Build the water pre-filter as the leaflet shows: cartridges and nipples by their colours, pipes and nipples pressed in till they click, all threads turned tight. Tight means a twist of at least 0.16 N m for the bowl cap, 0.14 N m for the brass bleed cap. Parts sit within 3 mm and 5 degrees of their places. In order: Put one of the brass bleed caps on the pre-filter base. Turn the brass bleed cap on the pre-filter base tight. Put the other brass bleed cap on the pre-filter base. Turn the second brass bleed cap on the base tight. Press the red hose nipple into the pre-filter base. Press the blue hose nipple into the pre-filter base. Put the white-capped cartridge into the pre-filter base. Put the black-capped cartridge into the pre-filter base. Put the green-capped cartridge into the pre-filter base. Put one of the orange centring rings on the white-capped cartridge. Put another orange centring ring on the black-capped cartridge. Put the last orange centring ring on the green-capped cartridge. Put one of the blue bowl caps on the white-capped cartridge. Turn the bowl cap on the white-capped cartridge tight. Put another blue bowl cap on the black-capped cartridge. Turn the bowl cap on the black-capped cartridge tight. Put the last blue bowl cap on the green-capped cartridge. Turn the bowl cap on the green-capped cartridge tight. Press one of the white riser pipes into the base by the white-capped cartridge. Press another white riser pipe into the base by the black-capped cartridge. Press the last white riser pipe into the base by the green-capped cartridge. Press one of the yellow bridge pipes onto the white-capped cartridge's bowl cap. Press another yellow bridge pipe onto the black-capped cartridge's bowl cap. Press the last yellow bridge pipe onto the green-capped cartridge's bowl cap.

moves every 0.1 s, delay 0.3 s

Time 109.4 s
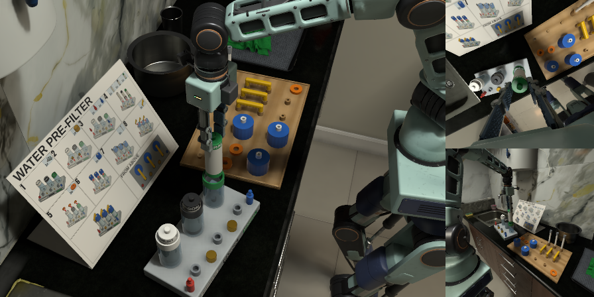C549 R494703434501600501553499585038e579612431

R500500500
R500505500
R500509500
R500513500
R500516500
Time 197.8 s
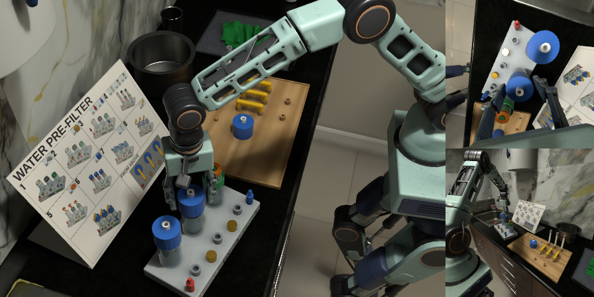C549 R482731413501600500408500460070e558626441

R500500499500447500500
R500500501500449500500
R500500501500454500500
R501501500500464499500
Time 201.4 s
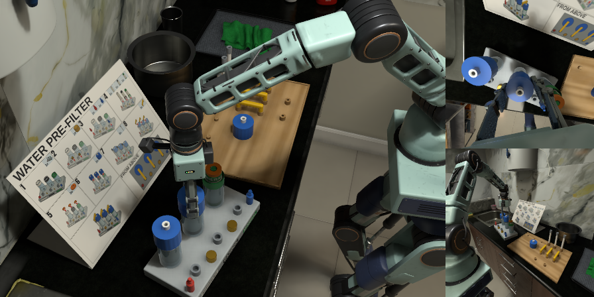C549 R482731413501600499505501600058e562627425

R502499499500553499500
R502499499500553499500
R502499499500552500500e503507483
R502499499500553499500
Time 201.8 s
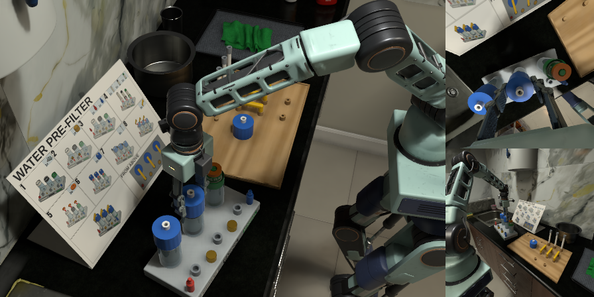C549 R482731413500600499576500565058e563628419

R502499499500553499500
R502499499500554500500
R501499499500553500500
R501499498500553499500
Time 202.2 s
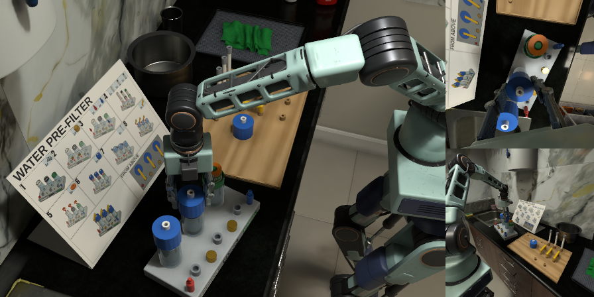C549 R482732414500600499599500489058e565631412

R501499498500548500500
R501499498500536500500
R501499499500522500500
R501499499500510500500
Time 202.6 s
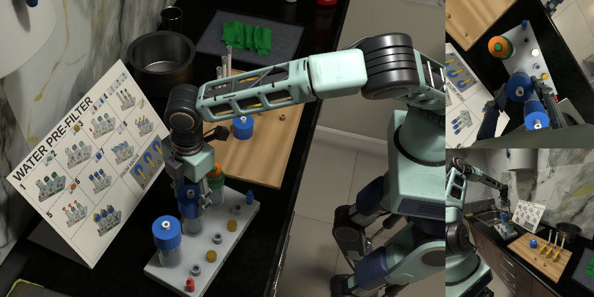C549 R482732413500600500561500421058e565634407

hold
hold
R501499499500501500512
hold
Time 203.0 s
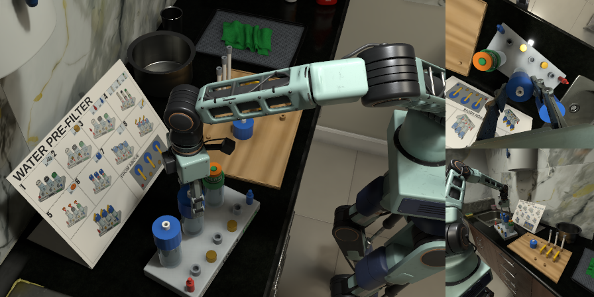C549 R482732413501600500537500407058e565635405

R501499499500500500500
hold
R500498500
R500491500
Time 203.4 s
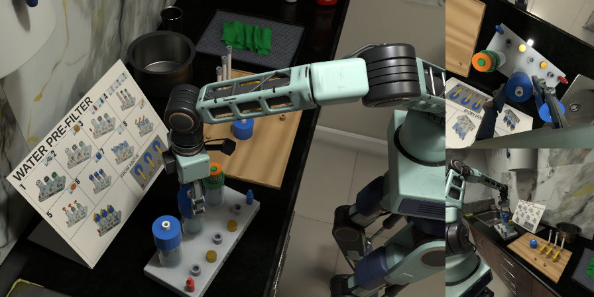C549 R482731413500600500536500407071e566635405

R500481501500499500500
R501470503500497500500
R504469509500491500506
R508481521500479500500e507485512
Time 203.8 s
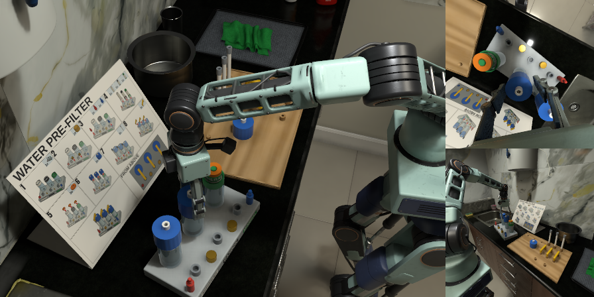C549 R482729413501600500536500407071e567633406

R512496534500467499500
R516505543501458499500
R518508548501452499500
R519509549500450499500
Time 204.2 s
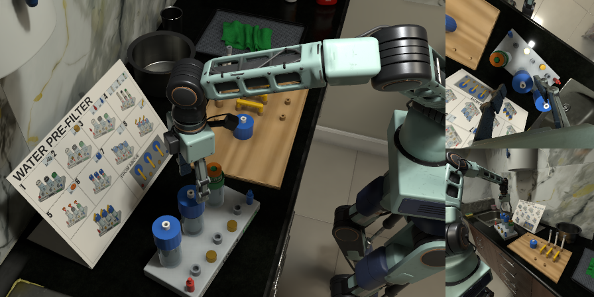C549 R485719420500600500557500418077e570627412

R518509549500450500500
R519509550501449500500
R520508550501449499500
R519509549501449499500
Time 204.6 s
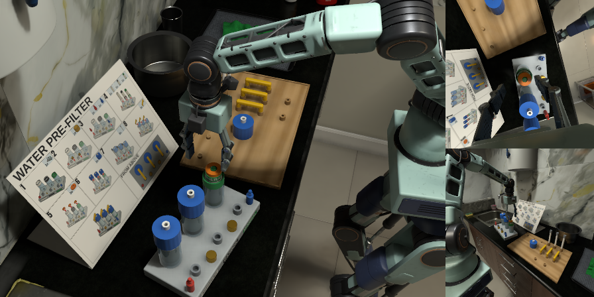C549 R493722440501600500597499476077e572618426

R519509549500449500500
R519509549500450499500e503494527
R519511551501451499500e500497526
R520519551501454499500e497500528
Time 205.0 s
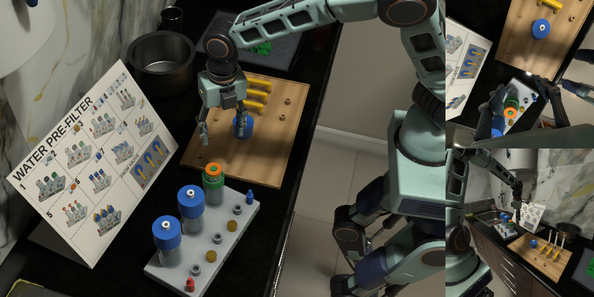C549 R501726462500600500586500551077e575613440

R519526550500462499500e492504528
R517532543500475500500e486509524
R512532531500488500500
R507523518501496500500
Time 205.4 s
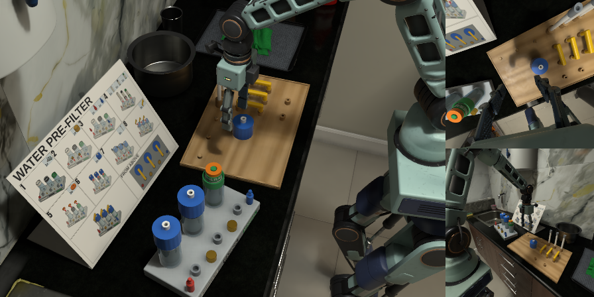C549 R510733485500600500531500595077e573613453

R503514510501499500500
R502506504
hold
R500499500
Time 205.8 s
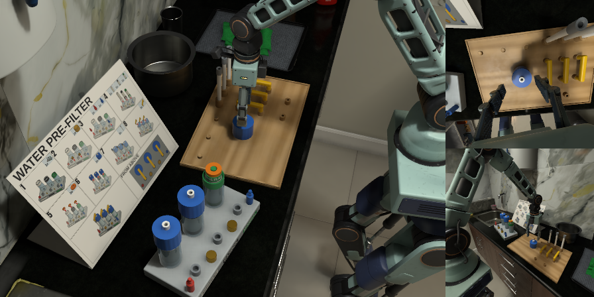C549 R514745496500600500515500599077e568617459

hold
R499502500
R499509500
R498517500
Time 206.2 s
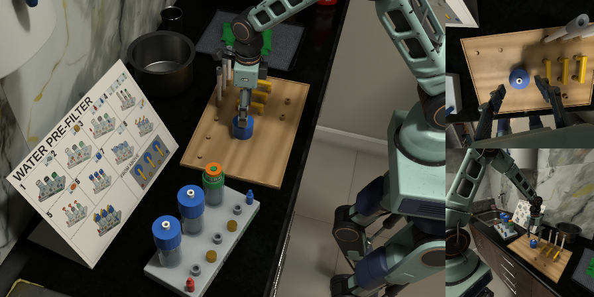C549 R515746497500600500515500599077e568617459

R498524500
R499526499
R500522500
R500515500
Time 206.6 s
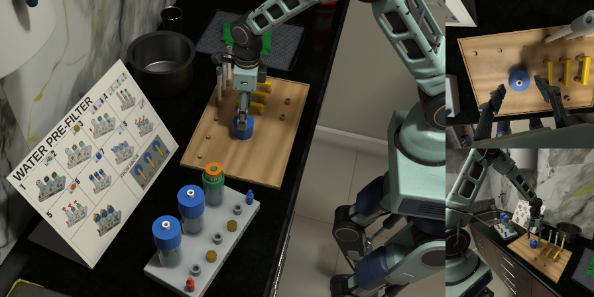C549 R514751497500600500515500599077e564620460

R500507500
hold
hold
R500499500500500500460
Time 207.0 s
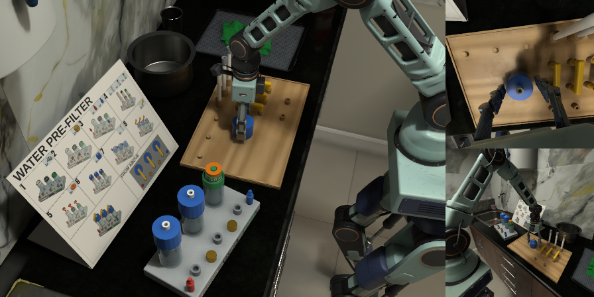C549 R514759497500600500515500599077e560624462

R500500499500500500460
R500500500500500500460
R500500500500500500460
R500500500500500500490
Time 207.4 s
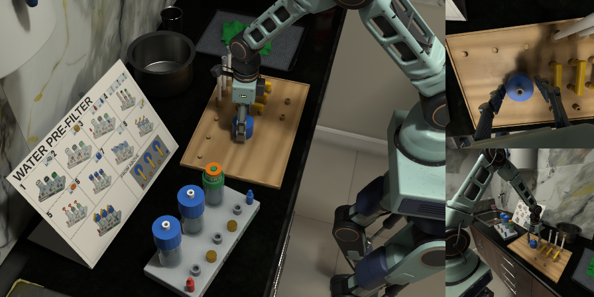C549 R514759497500600500515500599070e560624462

R500500500500500500490
R500500500500500500490
hold
hold
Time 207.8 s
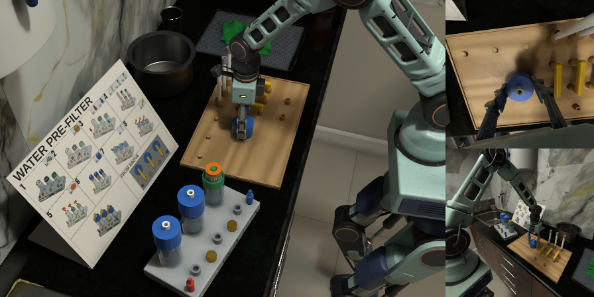C549 R514759497500600500515500599059e560624462

hold
R500492500500499500500
R500484498500496500500
R498478491500486500500
R495475484500473500500
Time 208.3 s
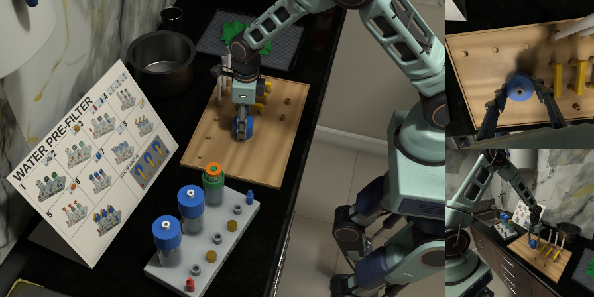C549 R514758497500600500514500599058e561623461

R493476478500462500500
R492479474500454499500
R491480472501450499500
R491480472500450500500
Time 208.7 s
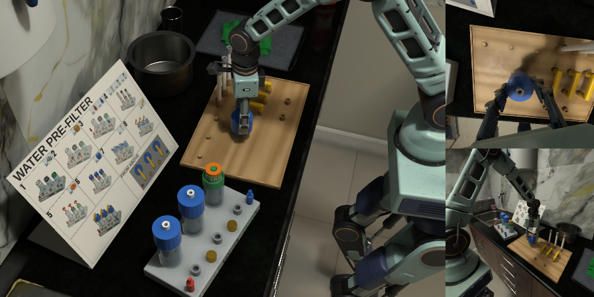C549 R512748491499600500477500597058e568617460

R491480472500451500500
R491481472500451500500e509495497
R490480471500450499500e508496496
R491480471500449499500e507496499
